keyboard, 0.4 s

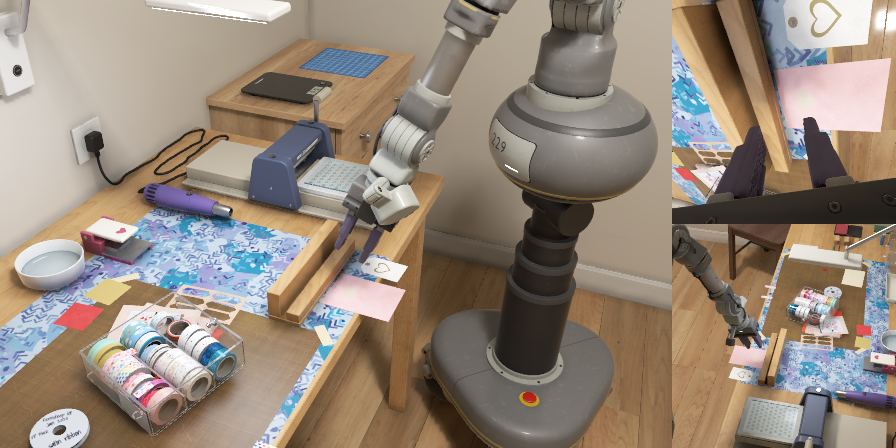R 33 666 965, -38 93 -3, 86 34 -39, 38. Camera 757, 0 54 84, 100 0 0

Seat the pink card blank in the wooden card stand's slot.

> d47 f14 s25 i8 e2 j15 x2
